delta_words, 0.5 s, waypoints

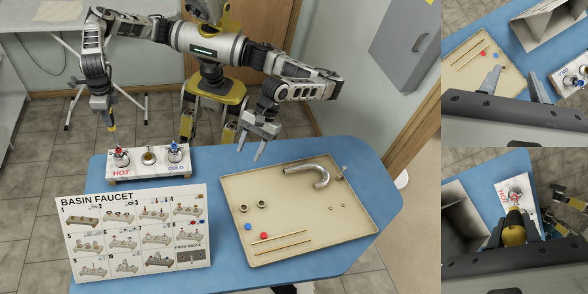R -330 746 736, 0 100 -1, -6 1 100, 31. L 122 743 607, -28 88 -39, -81 0 58, 50. Base. Camera 1040, 4 76 64, 100 -5 0

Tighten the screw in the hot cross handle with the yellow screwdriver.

R left 2 away 2 ccw 61 close 10 L down 1 B500500500
